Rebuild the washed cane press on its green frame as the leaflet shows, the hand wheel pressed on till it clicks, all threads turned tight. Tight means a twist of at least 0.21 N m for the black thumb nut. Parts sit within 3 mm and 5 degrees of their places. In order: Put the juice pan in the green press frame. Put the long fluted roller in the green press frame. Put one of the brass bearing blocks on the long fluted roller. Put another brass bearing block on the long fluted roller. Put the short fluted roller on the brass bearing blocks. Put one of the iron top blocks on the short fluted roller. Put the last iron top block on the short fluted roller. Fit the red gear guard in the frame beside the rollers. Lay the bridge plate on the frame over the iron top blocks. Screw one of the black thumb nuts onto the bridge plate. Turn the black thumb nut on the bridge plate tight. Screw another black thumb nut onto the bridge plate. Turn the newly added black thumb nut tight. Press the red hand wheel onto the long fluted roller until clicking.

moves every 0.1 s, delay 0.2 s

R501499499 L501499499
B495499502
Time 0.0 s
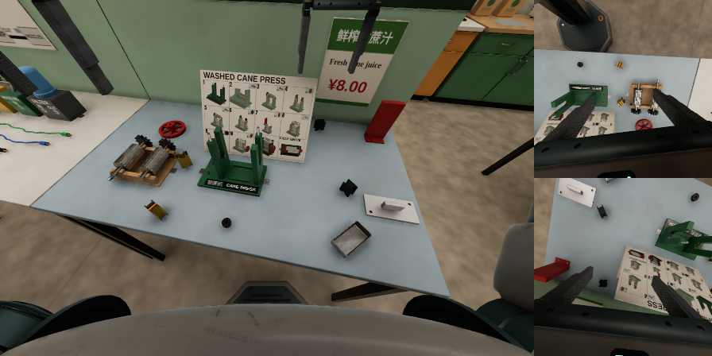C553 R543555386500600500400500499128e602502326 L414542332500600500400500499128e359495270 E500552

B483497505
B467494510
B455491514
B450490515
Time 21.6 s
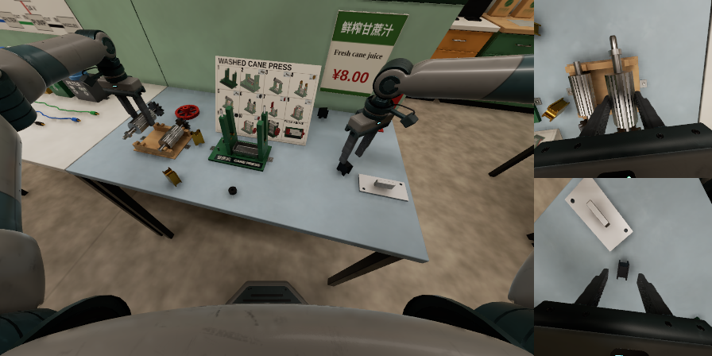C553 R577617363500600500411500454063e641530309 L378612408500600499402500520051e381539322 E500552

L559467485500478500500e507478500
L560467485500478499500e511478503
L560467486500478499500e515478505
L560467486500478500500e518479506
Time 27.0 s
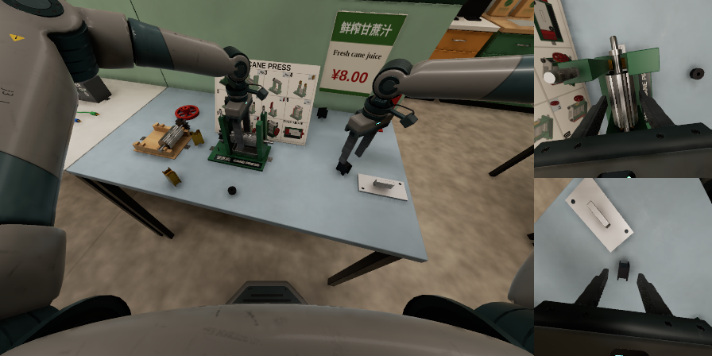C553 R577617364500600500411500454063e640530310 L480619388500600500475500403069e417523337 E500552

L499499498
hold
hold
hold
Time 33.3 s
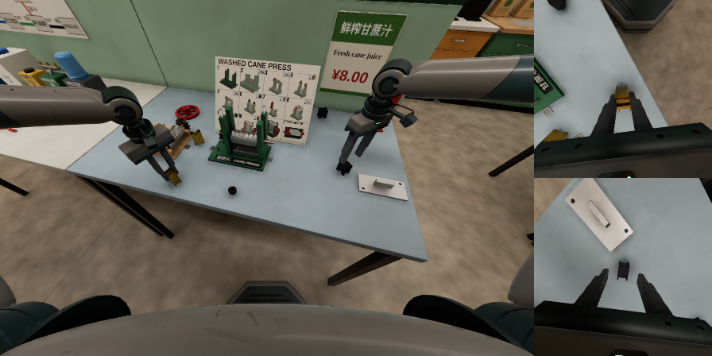C553 R577617364500600500411500454063e641530310 L417627351500600500440500420027e356533297 E500552

L521452507500512500500
L535453512500517501500
L546457517500519501500e534473532
L552461519500520500500e541473536
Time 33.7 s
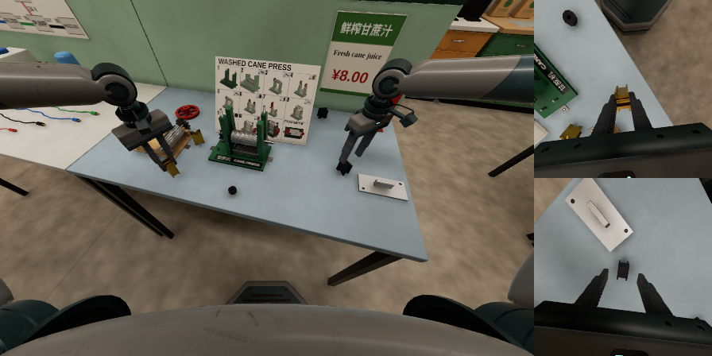C553 R577617364500600500411500454063e641530310 L422613352501600500433500426027e358528297 E500552

L554463520500521500500
L554463519500521500500
L554463519501521500500
L554463520501521499500
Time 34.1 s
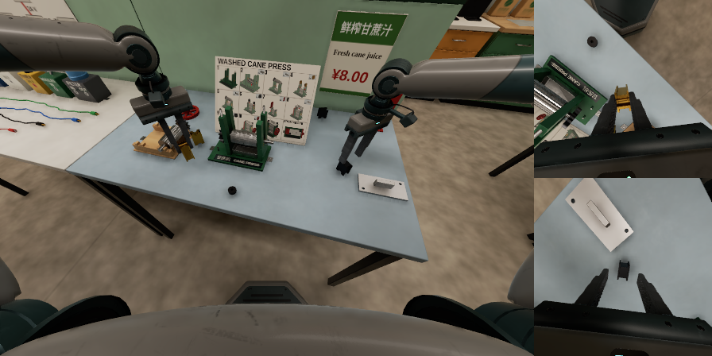C553 R577617364500600500411500454063e640530310 L439600359500600499417499445027e370518308 E500552

L554463520501521499500e548483528
L554463520500521500500e551483526
L554463519500521500500e553484524
L554464519500521500500e554487522
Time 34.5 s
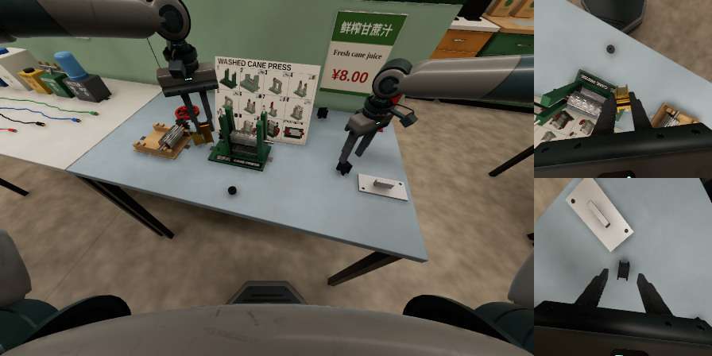C553 R577617364500600500411500454063e640530310 L458588367500600499405500468027e385512318 E500552

L554463520501521500500e554489520
L553463520501521500500e556491519
L553463519501521499500e558492517
L553464519501521499500e560493514
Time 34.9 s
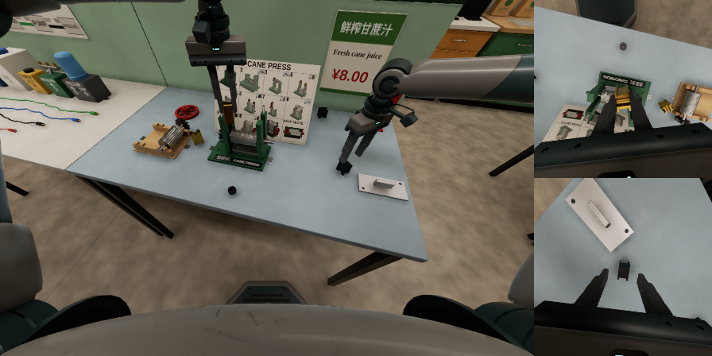C553 R577617364500600500411500454063e640530310 L477575374499600499400499493027e404506326 E500552

L550470518501520500500e560497512
L537494513501516500500e544506512
L522522508501511500500e523517512
L507537503e505522511
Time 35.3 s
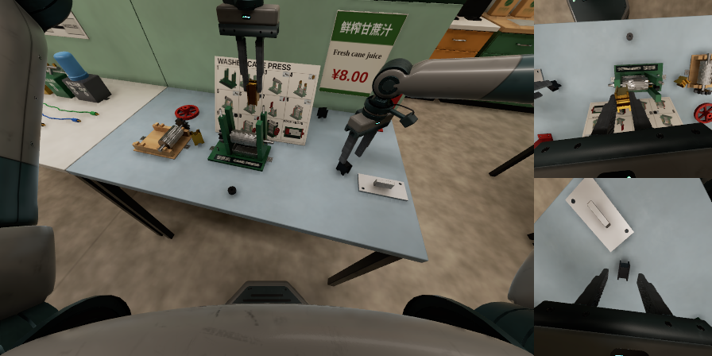C553 R577617364500600500411500454063e640530310 L495564381499600499402499518027e424503331 E500552

L500536500500503499500e499520509
L498521499
L499509498
hold
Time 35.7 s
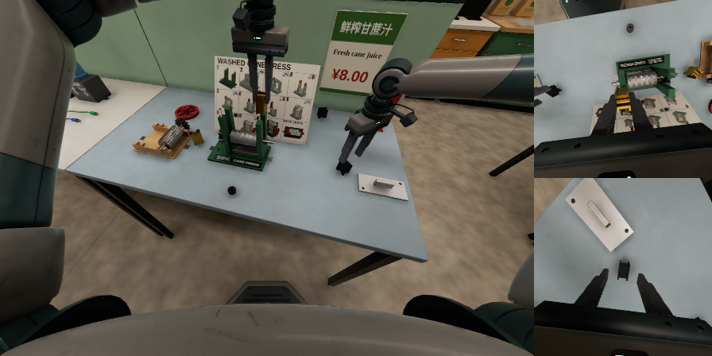C553 R577617364500600500411500454063e640530309 L499576383500600500403500525027e429509334 E500552

hold
hold
hold
hold
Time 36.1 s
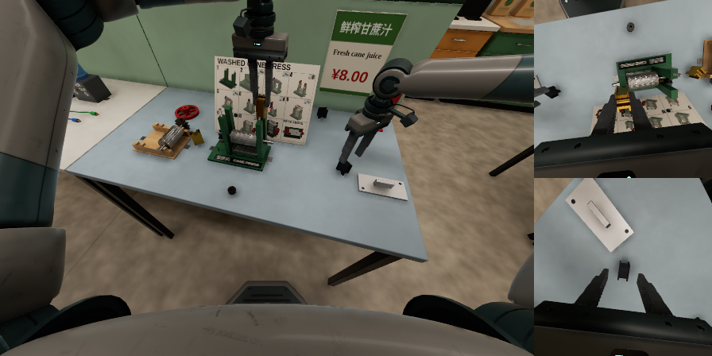C553 R577617364500600500411500454063e640530310 L499577383500600500403500526027e428510335 E500552

L498498498
L497498498
hold
L498498499
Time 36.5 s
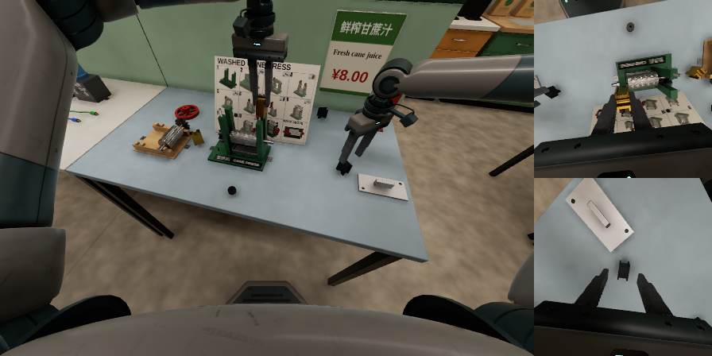C553 R577617364500600500411500454063e640530310 L499577383500600500403500525027e428510335 E500552

hold
hold
L499502499
L499505500
L498507500
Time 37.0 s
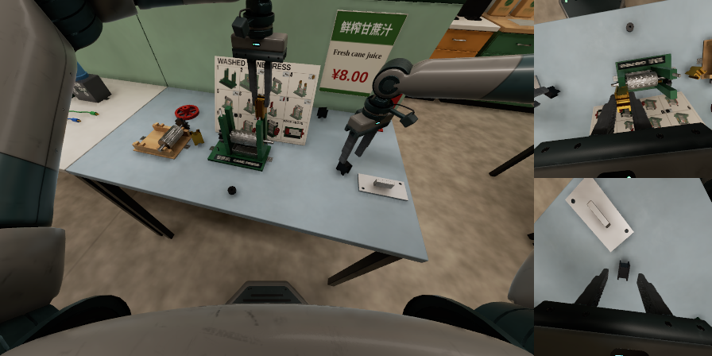C553 R577617364500600500411500454063e640530310 L498577383500600500403500525027e428510335 E500552

L499507500500499500500
L499507499
L499507498
L499504498
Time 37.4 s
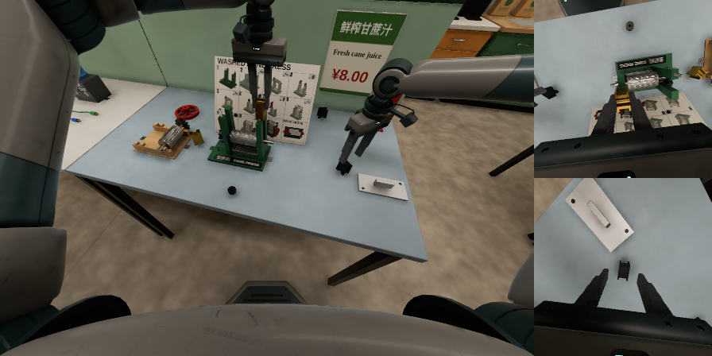C553 R577617364500600500411500454063e640530309 L498580383500600499403500525027e427512335 E500552

hold
hold
hold
hold
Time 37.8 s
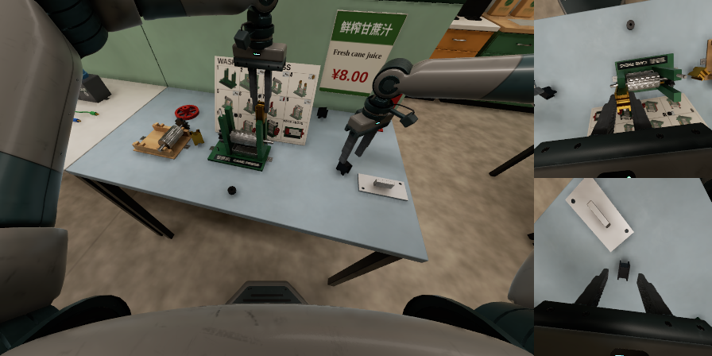C553 R577617364500600500411500454063e640530310 L498582383500600499403500525027e427513336 E500552

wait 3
L499510498
L499523498
L499534498
L499537498500500500500e501520507
L499537498e500519506
L499535498e501519506
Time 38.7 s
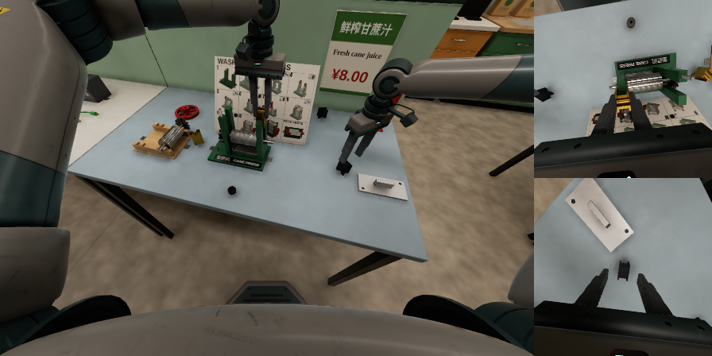C553 R577617364500600500411500454063e640530310 L498589383500600500403500525027e427517337 E500552

L499529498e502518506
L499522498e502514504
L499512498
hold
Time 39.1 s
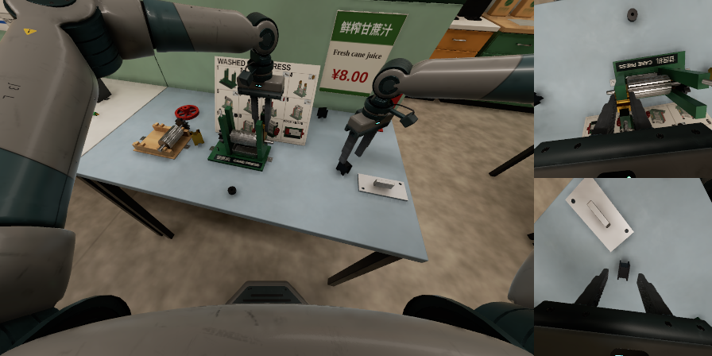C553 R577617364500600500411500454063e640530309 L498602383499600500403499525027e426523339 E500552

hold
hold
L499500499500500500517
hold
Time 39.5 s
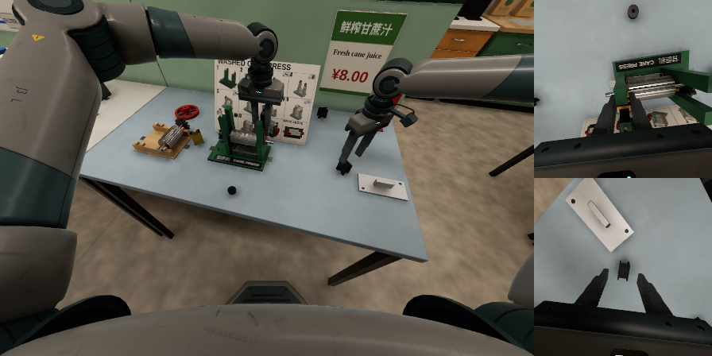C553 R577617363500600500411500454063e640530309 L498605383499600500403500525027e426524339 E500552

L499500499
hold
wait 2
L499486499
L499473499
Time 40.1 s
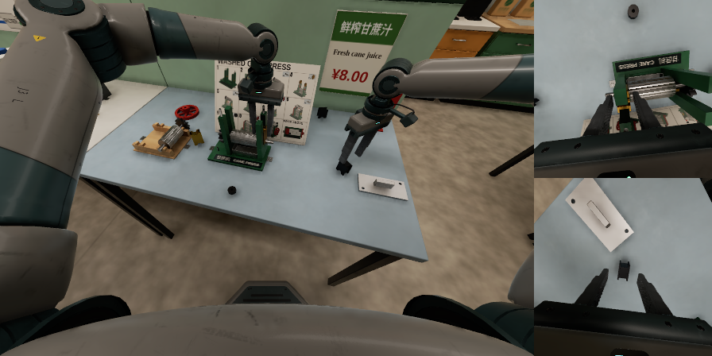C553 R577617364500600500411500454063e640530310 L498606383499600500403499525044e426524340 E500552

L499462499
L499460498
L499459498e504480494
L499458499500501500503e505480494
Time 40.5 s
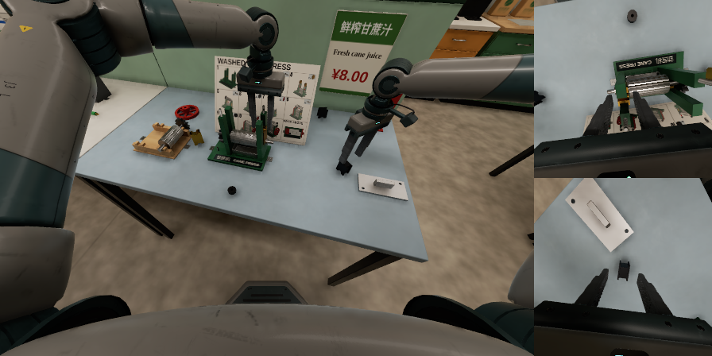C553 R577617364500600500411500454063e640530310 L498597383499600500403500525044e426521339 E500552

L499453499500503500500e506478493
L496451500500506500505e505480493
L480460504500510500500e492487493
L461474509500514500503e478496494
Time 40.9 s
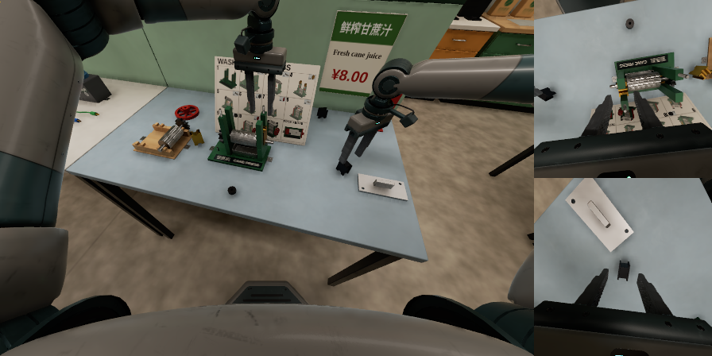C553 R577617364500600500411500454063e640530310 L498582383500600500404500527049e427514336 E500552

L445492514500515500500e467506496
L438502517500515500500e462512496
L436509517500514500500e462516496
L437511517500514500505e464516495
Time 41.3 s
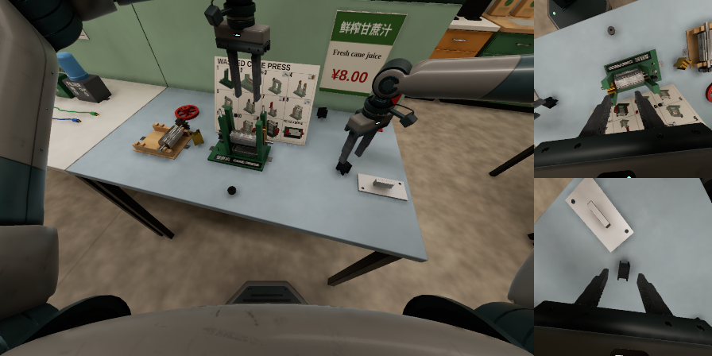C553 R577617364500600500411500454063e640530310 L485574387500600500409500542052e420510334 E500552

L437511516500514500500e466516494
L437511517500514501500e470516494
L437512517500514501500e472517494
L437515517500515501504e475516494
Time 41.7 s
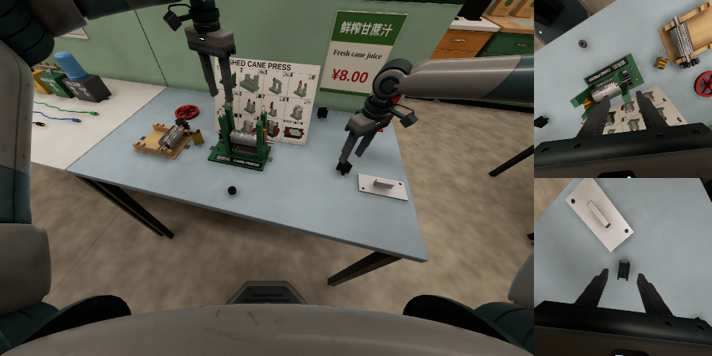C553 R577617364500600500411500454063e640530310 L463578393500600500418500557057e407515331 E500552

L439520516500515500500
L443527515501516500500
L451538513501516500500
L459546510501517501503
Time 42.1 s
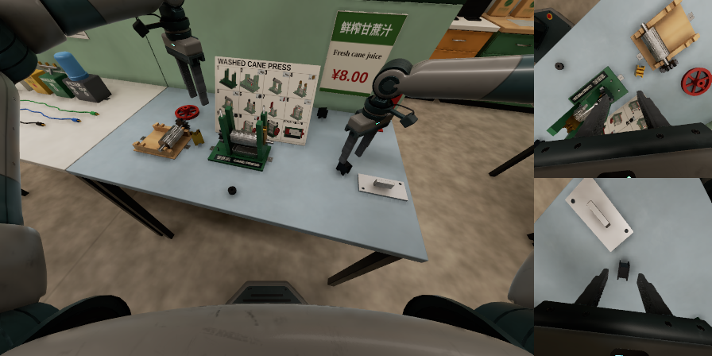C553 R577617364500600500411500454063e640530310 L442584399500600499429500571061e396521328 E500552

L470554507500516501500e490532502
L480557504500515501500e494531503
L490550502500511500500e497525502
L496538500501508500500
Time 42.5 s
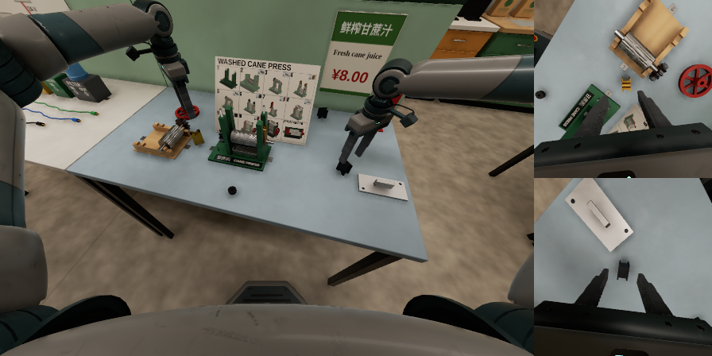C553 R577617364500600500411500454063e641530310 L429601403500600499445500583064e389531327 E500552

L498521499
hold
L500502499
hold
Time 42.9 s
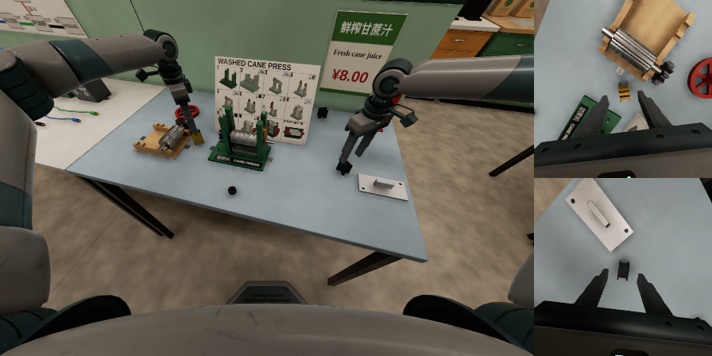C553 R577617364500600500411500454063e641530310 L427613403500600500453500588064e388538328 E500552

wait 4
L500498499
hold
hold
L501508501500501500500
L501517502
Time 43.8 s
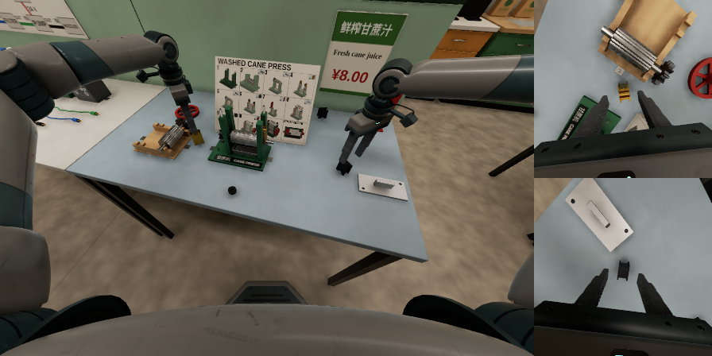C553 R577617364500600500411500454063e641530310 L427614404500600500453500588064e388538328 E500552

L500526502
L500527501
L500524500
L500519499
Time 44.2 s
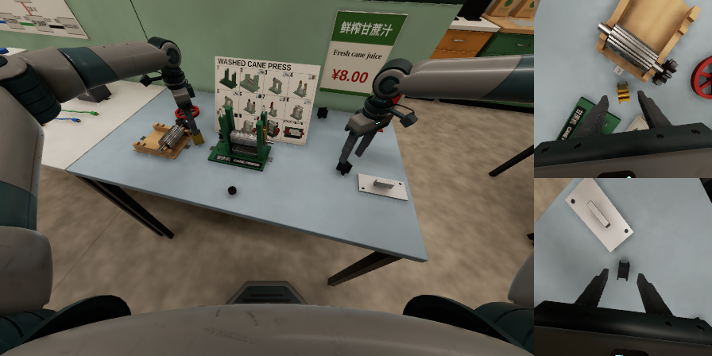C553 R577617364500600500411500454063e640530310 L427619404499600500454500589064e389541329 E500552

L500511499
hold
hold
L500499499500500499460
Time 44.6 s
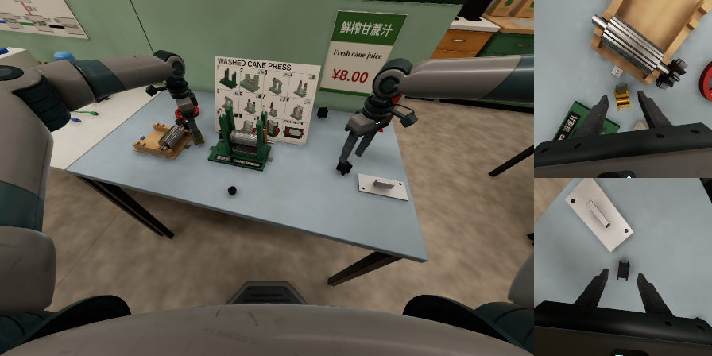C553 R577617364500600500411500454063e641530310 L427626405500600500454500589064e389545329 E500552

L500499498500500499460
L499499498500500500460
L499499499500500500490
L499499499500500500490
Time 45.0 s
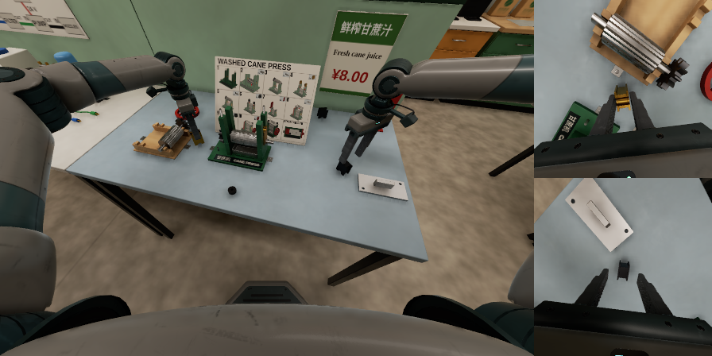C553 R577617364500600500411500454063e641530310 L427626405500600500454500589026e389546329 E500552

L500499499500500500490
hold
hold
hold
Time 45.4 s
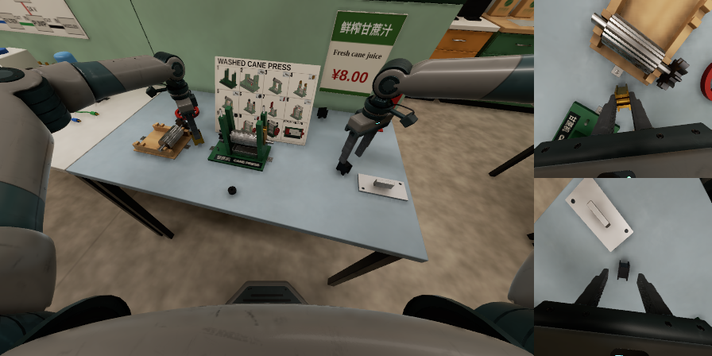C553 R577617364500600500411500454063e640530310 L427626405500600500454500589027e389546329 E500552

hold
L500486499
L501472498500499500500e503484500
L507454497500494500500
L515444493500488500500
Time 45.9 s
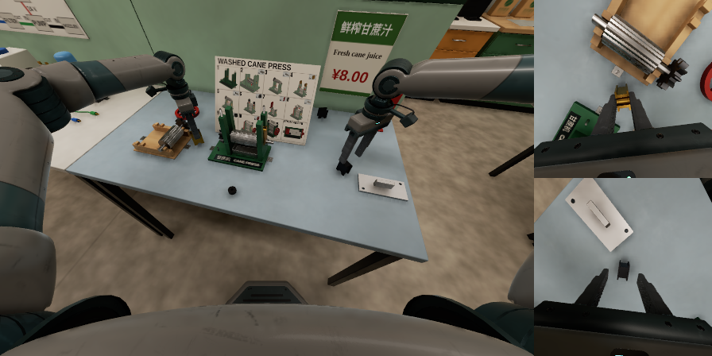C553 R577617364500600500411500454063e641530309 L427625404500600500454500589027e389545329 E500552

L526440490500483500500
L533441487500480500500
L538443486500478500500e518468503
L540444485500478500500e521466503
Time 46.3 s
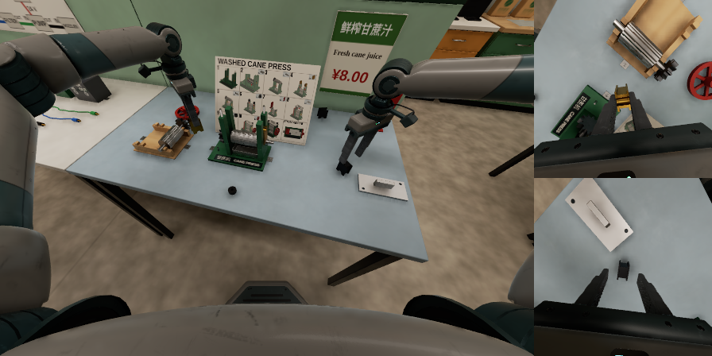C553 R577617363500600500411500454063e641530310 L433607403500600500441500581027e390536328 E500552

L540444485500478500500
L540444484500478500500
L540444485500478500500
L539445485500478500500e529469502
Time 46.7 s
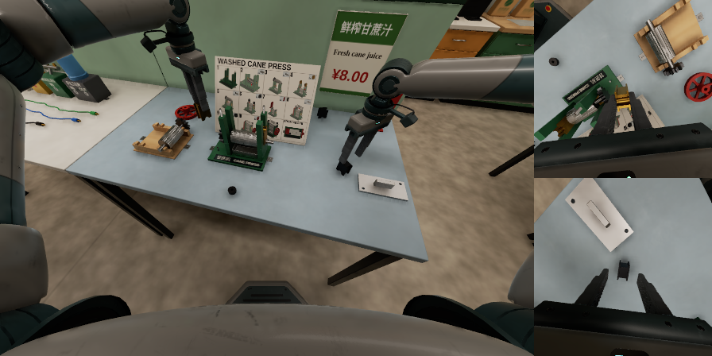C553 R577617364500600500411500454063e640530309 L447588398500600500422500562027e395524329 E500552

L540445485500478500500e532468501
L538450485500479500500e532470500
L528480488500483500500e521486502
L517513493500488500500e509504505
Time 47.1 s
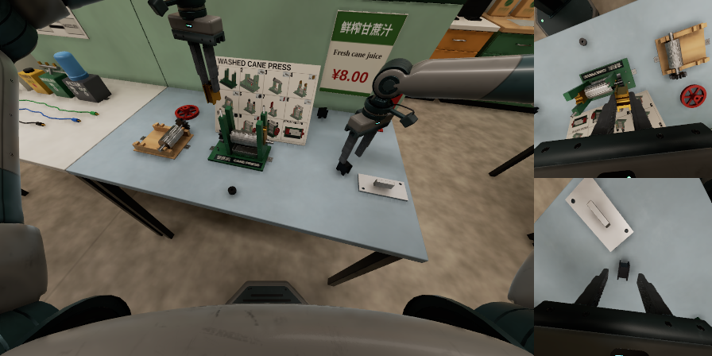C553 R577617364500600500411500454063e640530309 L461569393500600500408500539027e404513329 E500552

L506534497500493500500e499516507
L500535499e497518507
L498522498e497513504
L499509497e500507503
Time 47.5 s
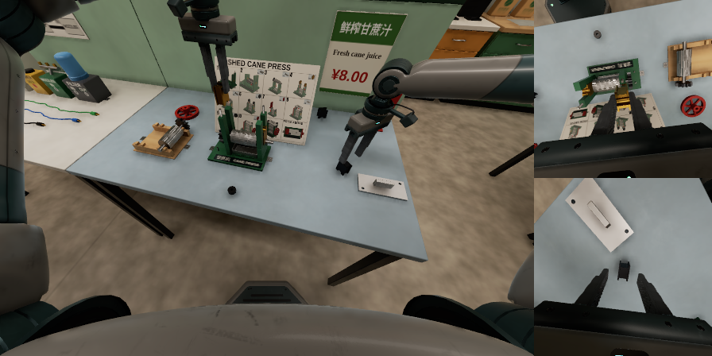C553 R577617364500600500411500454063e640530310 L467573391499600500403499525027e408511330 E500552

Le502503502
hold
hold
hold
